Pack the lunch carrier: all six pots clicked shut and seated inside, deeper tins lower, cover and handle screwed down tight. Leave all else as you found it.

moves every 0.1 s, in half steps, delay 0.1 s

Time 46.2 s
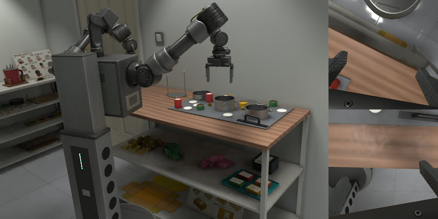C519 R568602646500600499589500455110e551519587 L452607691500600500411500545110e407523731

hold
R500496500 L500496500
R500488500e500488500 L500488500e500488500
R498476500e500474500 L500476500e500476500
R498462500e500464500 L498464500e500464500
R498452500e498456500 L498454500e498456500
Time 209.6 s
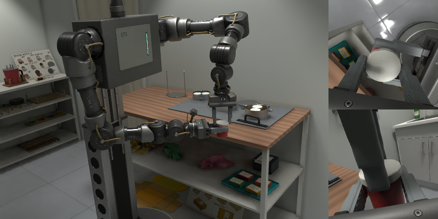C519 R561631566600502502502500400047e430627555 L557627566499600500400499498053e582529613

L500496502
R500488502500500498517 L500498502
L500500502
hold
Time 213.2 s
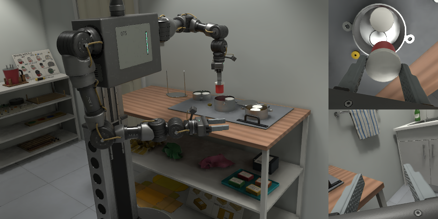C519 R561629567600500502502500400064e430627555 L577621707499600500480500402053e532529739

L502524502e508490497
L498512498
hold
hold
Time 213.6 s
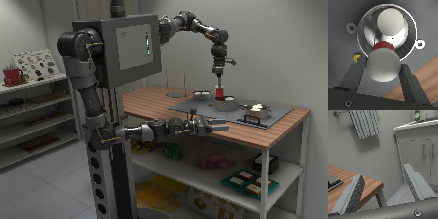C519 R562629566600500502502500400064e430627555 L578626708500600500482500402053e534528738

hold
L500498500
hold
L500498500
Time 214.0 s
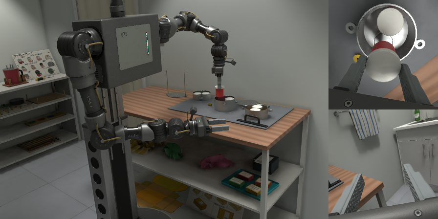C519 R562629566600500502502500400064e430627555 L578625708500600500481500402053e533528738

L500498498
hold
hold
hold
L498512500
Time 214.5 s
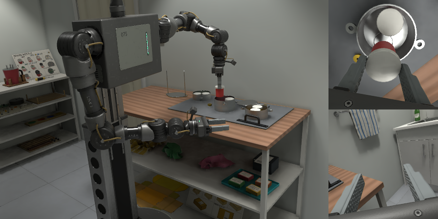C519 R562629566600500502502500400064e430627555 L578625708500600500481500402053e534528738

L498526500
L500540500
L500548502
L500552500
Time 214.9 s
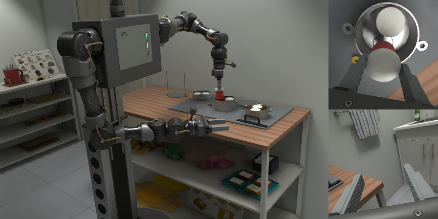C519 R562629566600500502502500400064e430627555 L578630708499600500481500402053e536529737

L498550500
L498540500
L500530500
L500520500
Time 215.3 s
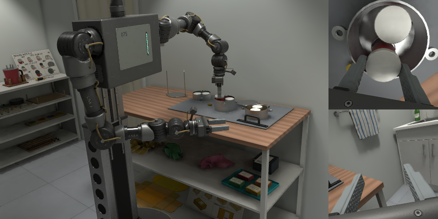C519 R562629566600500502502500400064e430627555 L578641708499600500482500402053e541531734

L500514498
L498510500
L500508500
L500504500
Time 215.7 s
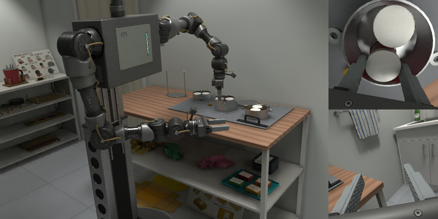C519 R562629566600500502502500400064e430627555 L578645708500600500481500402053e543532734

hold
hold
L500502500500500500510
L500502500500500500508
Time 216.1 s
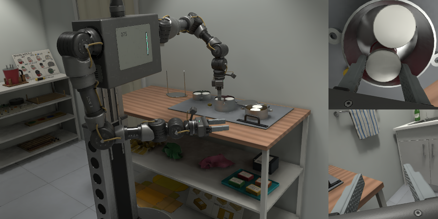C519 R562629566600500502502500400064e430627555 L578645708500600500482500402053e543532734

hold
hold
L500492500
L498480498
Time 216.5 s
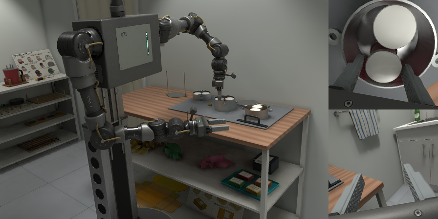C519 R562629566600500502502500400064e430627555 L578645708500600500481500402061e543532734

L498468498e481498510
L500464498500504500500
L499468492500512500460
L496476482500522500460
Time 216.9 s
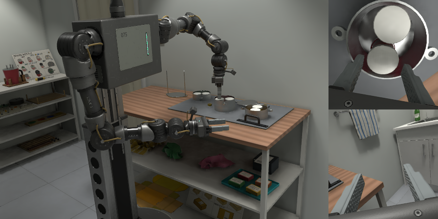C519 R562629566600500502502500400064e430627555 L577638707500600500478500402061e539531736

L493486471500536500460
L489494463500550500460
L488500459500554500473
L489504463500550500500
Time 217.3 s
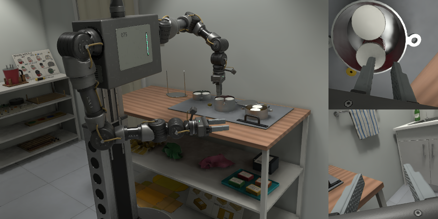C519 R562629566600500502502500400064e430627555 L576637701500600501449501414015e541530735

L493504469498540500500
L496502480498528500500
L495500487500516500500
hold
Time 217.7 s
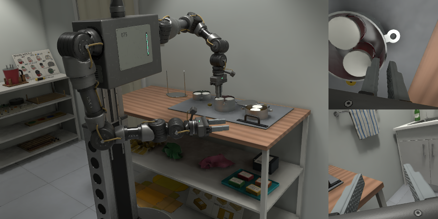C519 R562629566600500502502500400064e430627555 L574637696500600500431500427014e543531733

hold
hold
L500514500
L500528500
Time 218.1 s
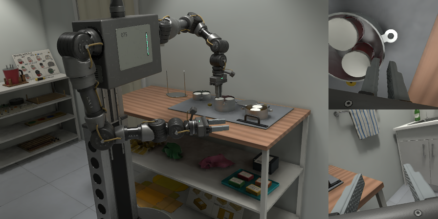C519 R562629566600500502502500400064e430627555 L574638696500600500431500428014e544531733

L500534500
L500532500
L500526500
L498520500
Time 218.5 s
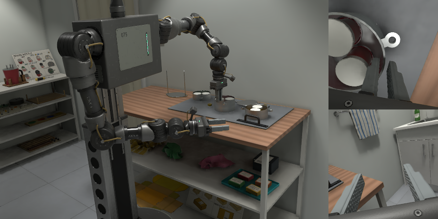C519 R562629566600500502502500400064e430627555 L574645696500600500431500428014e547533731

L498510500
L500504500500500500486
L500500500
hold
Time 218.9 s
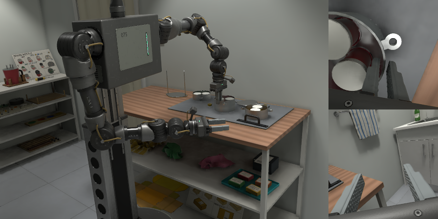C519 R562629566600500502502500400064e430627555 L574646696500600500431500428003e548533731

hold
L498496500
L498484500
L500468500
L500460504e476492518
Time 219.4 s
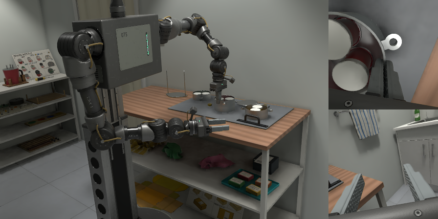C519 R562629566600500502502500400064e430627555 L574645696499600500431499428003e546532732

L493456509500496500500
L483452527500490500500
L473450548500484498500
L461444571500478498500
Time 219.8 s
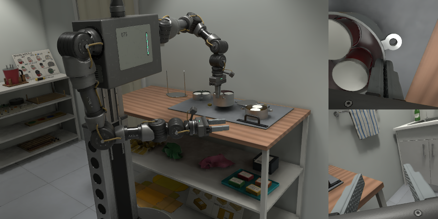C519 R562629566600500502502500400064e430627555 L572635700499600499434499424003e536529737

L450436586502472500500e398464537
L447432593502468500500e386462534
L447430597502468498500e389460522
L447432597502468498500e392458514
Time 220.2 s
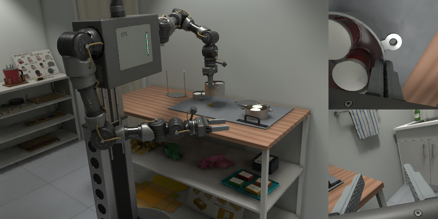C519 R562629567600500502502500400064e430627555 L562623717500600499451499413003e514521743

L445430599502468500500
L447430597500468500500
L447430597502468500500
L447432595502468500500
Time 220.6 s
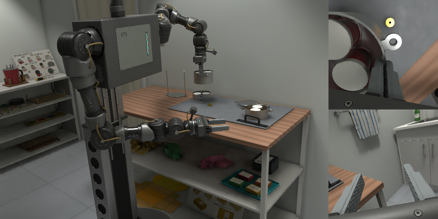C519 R562629566600500502502500400064e430627555 L551609738500600499473499404003e495511744

L445434599502466500500e441462486
L442444603502464500500e449476489
L442458607502464500500e467468487
L439474611502464500500e487468489
